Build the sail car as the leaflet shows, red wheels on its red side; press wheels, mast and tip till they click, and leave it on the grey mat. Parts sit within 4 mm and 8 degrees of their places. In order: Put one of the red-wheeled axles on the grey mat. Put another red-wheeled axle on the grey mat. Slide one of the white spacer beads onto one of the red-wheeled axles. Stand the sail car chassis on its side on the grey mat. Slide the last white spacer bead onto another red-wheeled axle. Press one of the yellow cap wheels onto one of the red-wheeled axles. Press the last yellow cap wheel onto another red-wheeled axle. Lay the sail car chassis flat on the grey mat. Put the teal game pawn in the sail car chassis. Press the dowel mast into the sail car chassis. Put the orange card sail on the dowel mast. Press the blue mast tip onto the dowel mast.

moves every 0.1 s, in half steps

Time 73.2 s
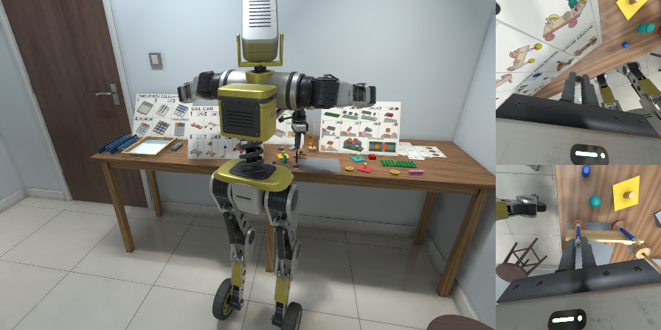C526 R555635578500600500494500600012e612564536 L493619607500600500559500419012e422569597

R500508500
hold
hold
hold
R500506500
R500514500
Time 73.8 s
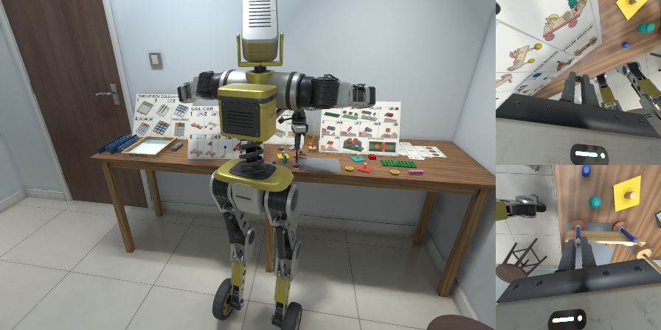C526 R555637578500600500494500600012e612565536 L493619607500600500559500419012e422569597

R500518500
R500514500
R500508500
hold
hold
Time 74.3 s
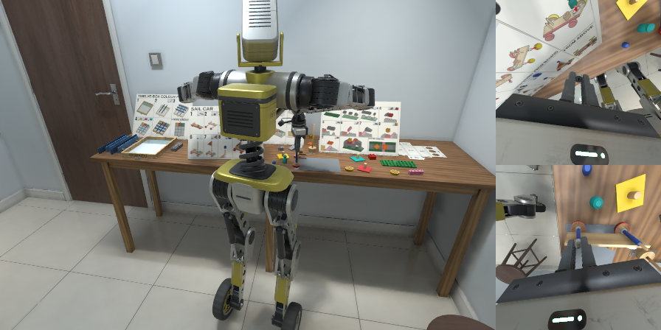C526 R555640578500600500494500600012e611566536 L493619607500600500559500419012e422569597

hold
R500500500500500500513
hold
hold
hold
R500480500 L516502499500490500500
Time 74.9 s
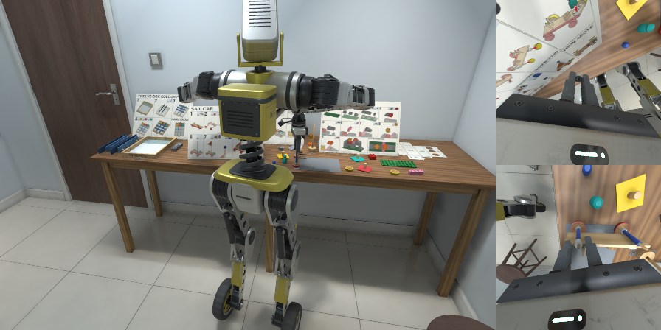C526 R555640578500600500494500600025e611566536 L493619607500600500559500419012e422569597

R502448500 L547504499500470500500
R525448495500504500500 L571506499500454500500
R564480485498508500500 L586508500500446500500
R589510480498510500500e545488443 L592508499500442500500
R598524477500512500500 L594508499502442500500
